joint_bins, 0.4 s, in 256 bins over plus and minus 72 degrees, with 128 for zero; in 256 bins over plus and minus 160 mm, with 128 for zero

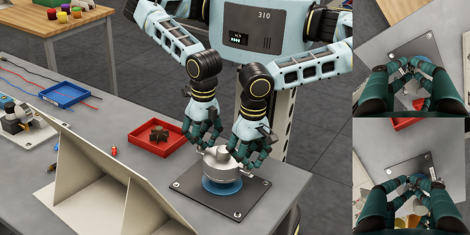R joints 106 9 -111 82 -71 75 96, 478 11 121, 0 0 -100, -88 47 0, 3, tips 17 -16 131, 19 4 130, -19 15 132, -19 -5 129. L joints 107 36 -113 95 -77 76 19, 499 150 120, 0 0 -100, 81 -58 0, 3, tips 19 5 128, 19 -14 132, -19 -5 129, -19 14 130. Torso joints 679. Base. Camera 1302 406 756, -74 -42 -52, -49 87 -1

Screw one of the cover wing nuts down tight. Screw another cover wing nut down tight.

135 133 132 136 131 133 131 139 129 103 128 128 155 129 128 151 127 128 100 130 135 134 130 133 132 134 128 130 128 154 131 128 102 127 128 99 130 128 152 129 128 128 128 128
